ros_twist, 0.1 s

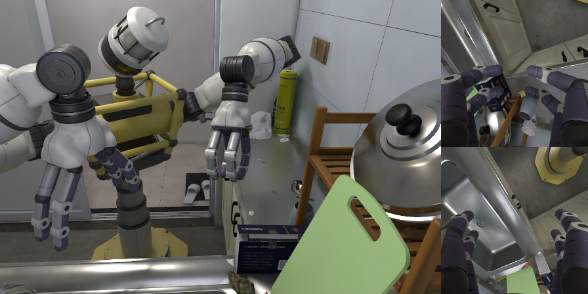R 614 -308 192, 0 0 -100, -45 90 0, 202, tips 29 -117 235, 29 116 235, -29 116 235, -29 -116 235. L 661 84 154, 31 -31 -90, -46 78 -43, 55, tips 29 40 217, 29 -40 218, -29 -40 217, -29 40 217. Camera 1271 -437 678, -69 55 -46, 61 79 3

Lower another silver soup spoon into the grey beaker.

right_twist: {linear: {x: 0.000, y: 0.000, z: 0.000}, angular: {x: 0.00, y: 0.00, z: 0.00}}
right_gripper: {position: 0.202}
right_thumb: {thumb_x: 0.000, thumb_y: 0.000, thumb_z: 0.000}
right_index: {index_x: 0.000, index_y: 0.000, index_z: 0.000}
right_middle: {middle_x: 0.000, middle_y: 0.000, middle_z: 0.000}
right_ring: {ring_x: 0.000, ring_y: 0.000, ring_z: 0.000}
left_twist: {linear: {x: -0.121, y: -0.053, z: -0.028}, angular: {x: 0.04, y: 0.38, z: -0.59}}
left_gripper: {position: 0.055}
left_thumb: {thumb_x: 0.000, thumb_y: 0.000, thumb_z: 0.000}
left_index: {index_x: 0.000, index_y: 0.000, index_z: 0.000}
left_middle: {middle_x: 0.000, middle_y: 0.000, middle_z: 0.000}
left_ring: {ring_x: 0.000, ring_y: 0.000, ring_z: 0.000}
